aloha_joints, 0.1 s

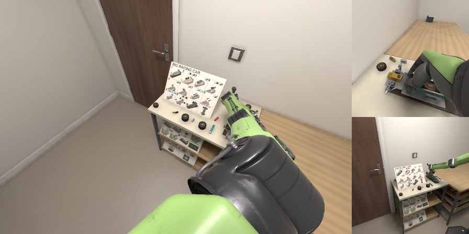R joints 21 48 30 -69 145, 297 -756 86, 21 -47 -86, -94 -35 -4, 5, tips 15 32 125, 15 61 125, 6 44 74, -10 40 66. Torso joints 823. Base. Head -38 52. Camera 108 -44 772, 49 -38 -79, -61 -79 0
[0.369, 0.844, 0.530, -1.210, 2.529, 0.06, 0.015, 0.032, 0.125, 0.015, 0.061, 0.125, 0.006, 0.044, 0.074, -0.010, 0.040, 0.066, 0.823, 0.000, 0.000, 0.000, -0.662, 0.909]

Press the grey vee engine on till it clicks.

[0.370, 0.842, 0.534, -1.214, 2.527, 0.05, 0.013, 0.032, 0.124, 0.015, 0.059, 0.125, 0.006, 0.043, 0.074, -0.010, 0.040, 0.066, 0.817, 0.000, 0.000, 0.000, -0.662, 0.909]
